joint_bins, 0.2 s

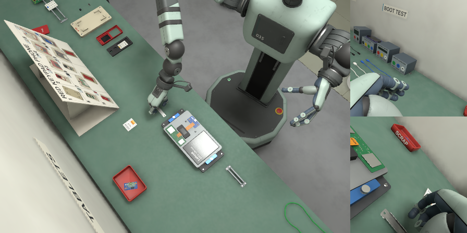R joints 125 34 40 110 41 19 -12, 555 -198 852, 5 7 -100, 99 -13 4, 18, tips 14 18 90, 14 61 92, 5 37 62, -8 34 55. L joints 159 62 82 143 82 -1 66, 417 193 1159, 59 -64 -48, -69 -72 11, 81, tips 13 10 103, 18 -89 104, 3 -89 105, -11 -90 102. Torso joints 643. Base. Camera 883 170 1911, -30 -26 -92, -62 78 -2

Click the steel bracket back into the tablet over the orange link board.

127 126 129 128 130 129 134 44 128 131 128 128 124 128 128 128 128 128 128 128 128 128 128 128 128 128 128 255 128 128 128 128 128 128 128 128 128 128 128 128 128 128 128 128
